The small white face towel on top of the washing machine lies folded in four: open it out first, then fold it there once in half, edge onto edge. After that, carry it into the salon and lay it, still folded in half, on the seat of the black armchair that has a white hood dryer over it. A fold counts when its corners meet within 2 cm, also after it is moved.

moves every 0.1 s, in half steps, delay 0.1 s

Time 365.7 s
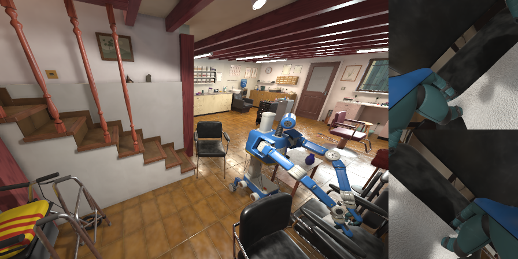C522 R767765396494599510547512413019t516528624i520560625m504564625e702670455 L812766420494599511453487587017t515469624i521438625m504436625e813662502

R502500496496500498500t499493501i501513500 L502498496496500498500t501511500i500488500m500491500
R502498496495500496500i500506500 L502498496495500496500t500504500i500497500
R502496496493500497500 L501498494495500496500
R501494494 L501496494494500499500t500499500
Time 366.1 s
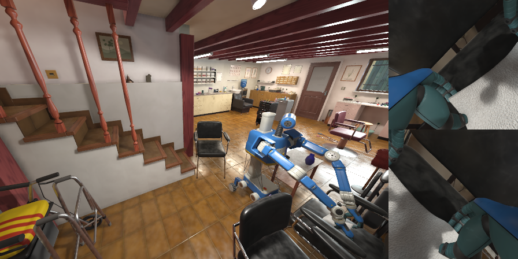C522 R768766395496600508547509412037t515521625i521573625m504573625e702671456 L813766419496600509453491588038t515480624i521427625m504427625e813663501

R503494493496500498500m500499500 L503494493494500499500t500499500
R505492492496500498500 L505492492496500498500
R504490491493500497500 L505490490495500496500
R507486489493500497500 L506486487493500497500
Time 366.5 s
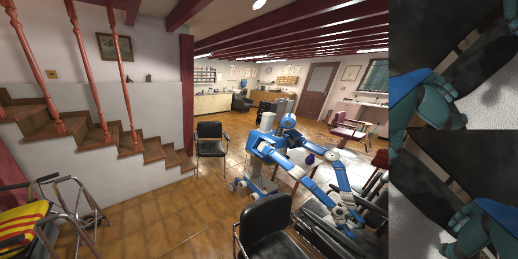C522 R769765392497600505548506412036t515521625i521573625m504572625e703671456 L814765417498600506452494588037t515479624i521427625m504427625e812663501

R508480486492500495500 L508480486492500495500e505506504
R509472488492500495500 L508472486492500495500e508500505
R505464490493500497500 L508466490e507490503
R501456497 L502454496497500499500e509474504
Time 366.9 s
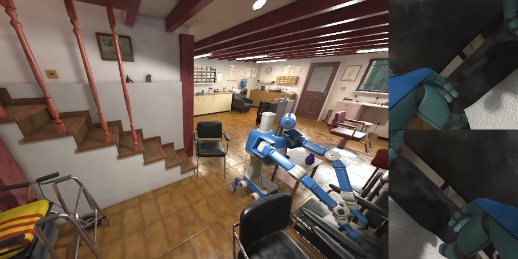C522 R771761389500600500548500412036t515521625i521573625m504572625e703669456 L816761414500600501452499588037t515479624i521427625m504427625e813662502

R494446506 L496446505e512462504
R486438523503500501500 L488438522
R479434539 L479434539503500501500
R469436557504500502500e457412484 L471434556504500502500
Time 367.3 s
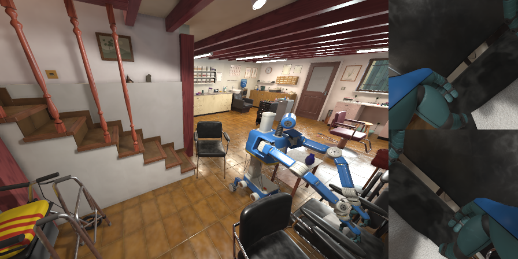C522 R769750393500600501548501412036t515521625i521573625m504572625e699655453 L814750417500600501452499588037t515479624i521427625m504427625e818651504

R461440571504500502500e453410489 L462440568505500504500e525428529
R458450577507500503500e455422495 L458452577507500503500
R458462577507500503500e461434501 L458462577
R463474570507500503500e468454501 L462474568506500501500
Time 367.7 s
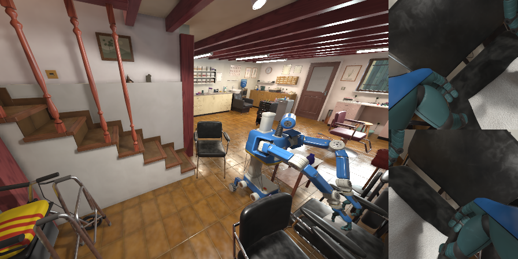C522 R762740407498600503548504412036t515521625i521573625m504572625e690638451 L806740431498600504452496588037t515479624i521427625m504427625e823638510

R467484558e475468501 L469484557507500503500
R479490539504500502500 L481490538
R487494525 L487494525
R494496513
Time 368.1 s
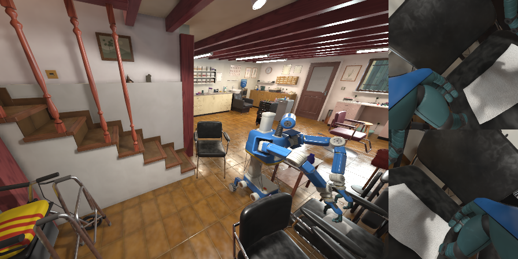C522 R757738416497600506548506412036t515521625i521573625m504572625e686633452 L802738440497600506452493588037t515479624i521427625m504427625e825634513

L498496504
hold
hold
hold
R495512491493504497500 L502512496493496497500
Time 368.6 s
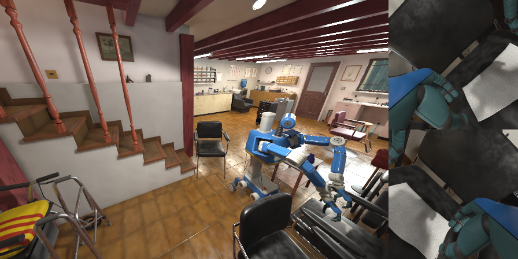C522 R757738416497600506548507412036t515521625i521573625m504572625e686632452 L801738440497600507452493588037t515479624i521427625m504427625e825634514

R490528483486506492500 L506530491486492492500
R483548475479510489500 L510550489478490488500
R481556469473512486500 L511558484473488483500
R480562468470514486500 L513564483471488483500m500501500
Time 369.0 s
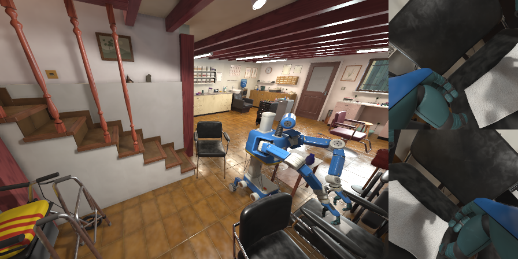C522 R754746411503600493542493410036t515521625i521573625m504572625e682643449 L804747437504600494447507584037t515479624i521427625m504427625e825643511

R481560469471512487500e489584490 L512562481473488483500e480578475
R485554476479510492500e500568496 L509554488481490488500
R491544485485506495500 L505544492488494491500
R495536491491504496500 L503538498492496495500
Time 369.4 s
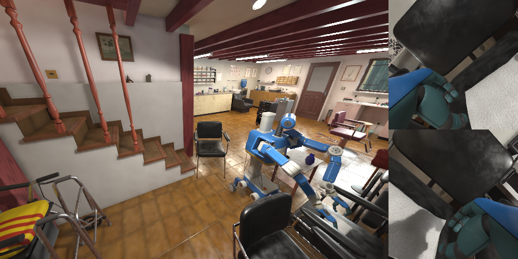C522 R752757405508597478535476409036t515521625i521573625m504572625e681657448 L806758434514597481443523579036t515479624i521428625m504428625e822657507

R496532498 L502532499495498496500
R497532499 L500530500
R498528501 L498528501
R501516502e509516504 L500516500
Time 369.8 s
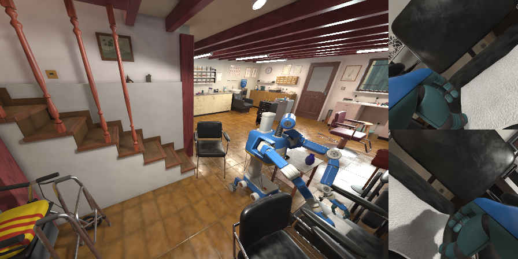C522 R751764404509597476534474409036t515521625i521573625m504572625e681664448 L806765433516597479442526578036t515479624i521428625m504428625e820663507

R501504502e508506502
Re506500501 L499496503498500501500
L499498503
hold
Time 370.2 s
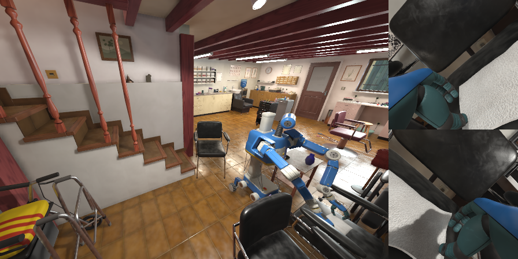C522 R751765404509597476534474409036t515521625i521573625m504572625e682664449 L806766433515597479442526577036t515479624i521428625m504428625e820664507

hold
R507492493509496504500
R517486485521492508500
R523484481531488512500
R523490484532486513500
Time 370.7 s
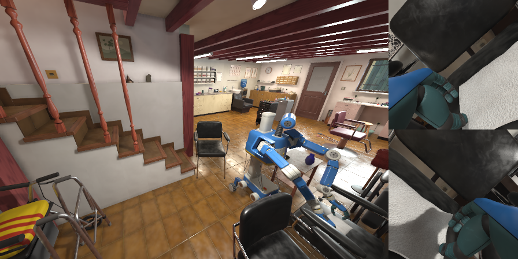C522 R753764403506599485538484409036t515521625i521573625m504572625e686660449 L806766433515597479442526577036t515479624i521428625m504428625e820664507

R520496483529486513500e546490509
R517502482523488511500e541510510
R515506479521492511500e532530511
R513508480518496510500e526540512
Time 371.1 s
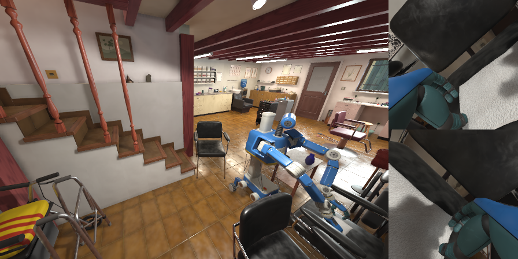C522 R757765400497600504546505411036t515521625i521573625m504572625e694660451 L806766433515597479442526577036t515479624i521428625m504428625e820664507

R513508483516498507500e519548512
R509510488513498506500e515552512
R505508485e512546512
R502506487504500502500e512538512
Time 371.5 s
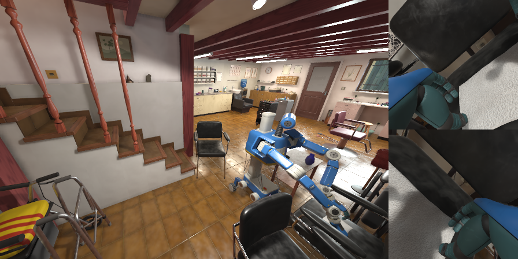C522 R759767396492599514547516413036t515521625i521573625m504572625e697669453 L806766433515597479442526577036t515479624i521428625m504428625e820664507

R504504491
R503502493
R501502497
hold
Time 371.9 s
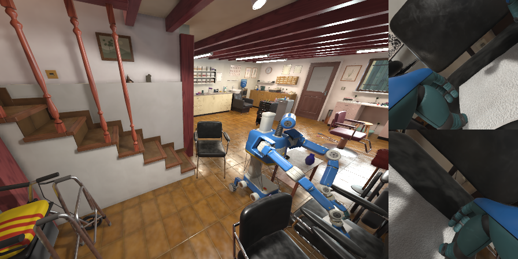C522 R760768394492598515547518413036t515521625i521573625m504572625e699673455 L806766433515597479442526577036t515479624i521428625m504428625e820664507

Rm500501500
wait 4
Ri501500501
hold
Rm500501501
Ri500500499 L498488501
L497470502e501476497
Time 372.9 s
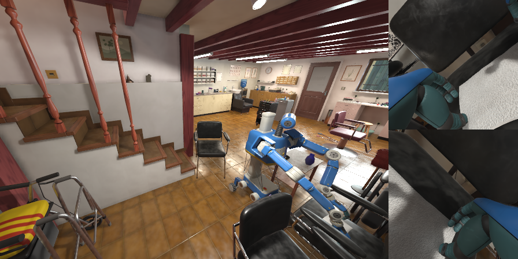C522 R760768394492598515547517413036t515521625i522572626m504573625e699673455 L806766433515597479442526577036t515479624i521428625m504428625e820664507

L492448510501506502500
L480434521503514501500
L470428535506520501500
Rm500500499 L459432544507524503500e520430521
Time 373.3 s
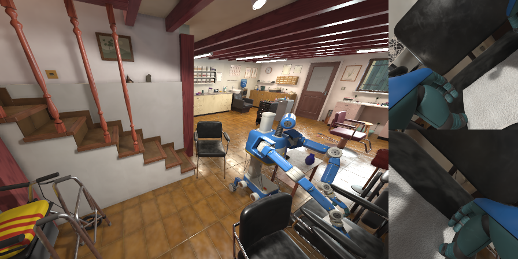C522 R760768394492598515547517413036t515521625i521572625m504572626e699673454 L804756436514597479447525581036t515479624i521428625m504428625e824653509

L457436548508526505500
L455438549509528504500
L459446544508526502500
Rm500500501 L469458533506520501500
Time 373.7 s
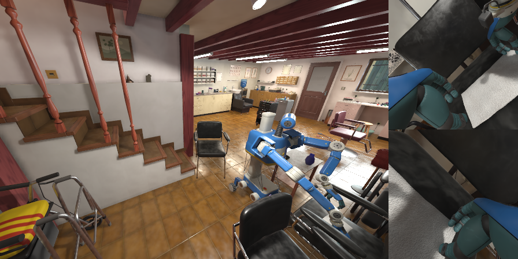C522 R760768394492598515547517413036t515521625i521572625m504572625e699673454 L795744445508598482462519591036t515479624i521428625m504428625e828641514

L480474521504512502500
L491486508
hold
L498498501
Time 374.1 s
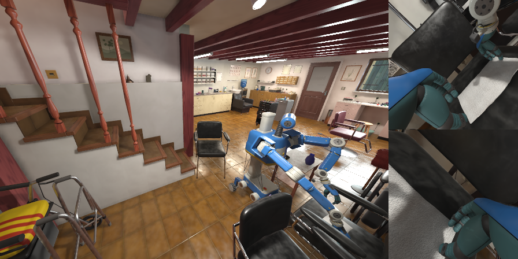C522 R760768394492598515547517413036t515521625i521572625m504572625e699673454 L791739449505599484469517593036t515479624i521428625m504428625e829638516

hold
R498494501499500498500
R499482503m500501500
R498466504496500498500
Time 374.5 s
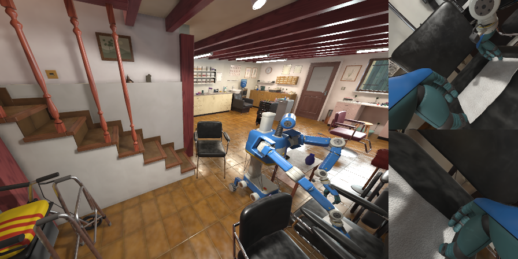C522 R760767394492599515547517413036t515521625i521572625m504572626e698672454 L791739449505599484469517593036t515479624i521428625m504428625e829638516

R498454504493500497500
R496450505492500495500
R493452511492500495500
R492452521492500495500e477442489
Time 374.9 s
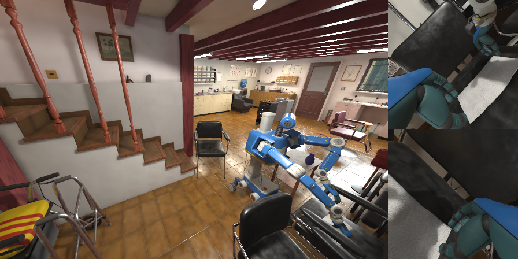C522 R760759394495599510547511413036t515521625i521572625m504573626e695660451 L791739449505599484469517593036t515479624i521428625m504428625e829638516

R483452541490500495500e459436487
R478450560486500492500e446434489
R473450575483500492500m500499500
R472452581483500492500
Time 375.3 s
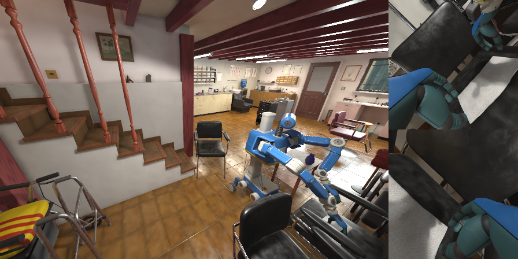C522 R756750404499600501548501412036t515521625i521572625m504573626e685647449 L791739449505599484469517593036t515479624i521428625m504428625e829638516

R472452581485500491500 L500496500
R474454577485500491500
R480464564488498491500e458482500
R484474547490498495500
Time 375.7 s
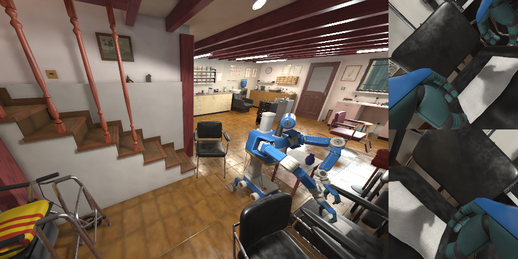C522 R752741418506599490547488413036t515521625i521572625m504572625e673642448 L791739449505599484469517593036t515479624i521428625m504428625e829638516

R491484524
hold
hold
hold
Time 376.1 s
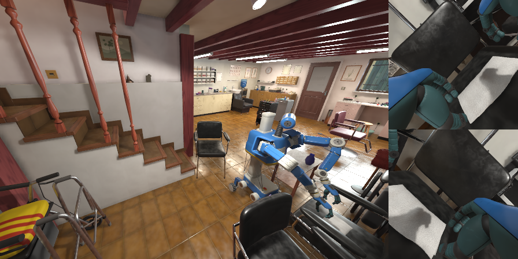C522 R751739421507599488548486413036t515521625i521572625m504572625e671641448 L791739449505599484469517593036t515479624i521428625m504428625e829638516

hold
hold
hold
hold
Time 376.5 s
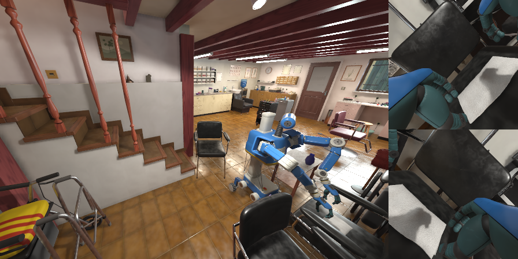C522 R750739421507599488548486413036t515521625i521572625m504572625e671641448 L791739449505599484469517593036t515479624i521428625m504428625e829638516

hold
hold
hold
hold
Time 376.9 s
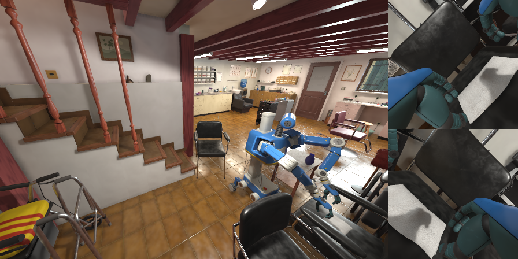C522 R751739421507599488548486413036t515521625i521572625m504572625e671641448 L791739449505599484469517593036t515479624i521428625m504428625e829638516

done
